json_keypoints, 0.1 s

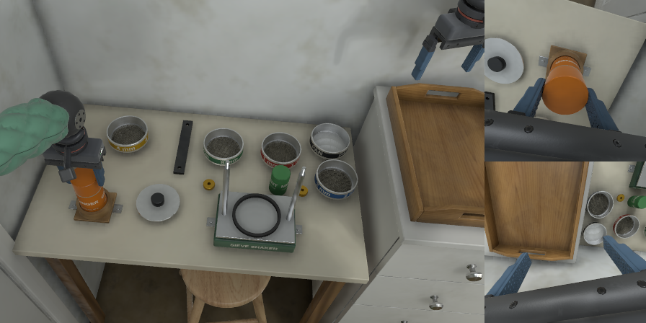R 695 -251 1149, 0 0 -100, 0 100 0, 110. L 770 503 902, 0 1 -100, 33 94 1, 59. Base. Camera 166 368 1709, 56 -22 -80, -28 -96 7
{"right": {"points": [694.8, -251.5, 1268.8, 694.7, -316.5, 1148.8, 694.7, -186.5, 1148.9]}, "left": {"points": [769.7, 502.9, 1022.2, 783.0, 541.0, 902.4, 756.9, 466.0, 902.0]}, "base": [0.0, 0.0, 0.000]}

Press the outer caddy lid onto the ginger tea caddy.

{"right": {"points": [695.8, -251.0, 1268.4, 695.6, -316.1, 1148.4, 695.6, -186.1, 1148.4]}, "left": {"points": [769.4, 503.1, 1014.0, 780.9, 536.5, 894.1, 757.8, 470.6, 893.9]}, "base": [0.1, 0.0, 0.000]}
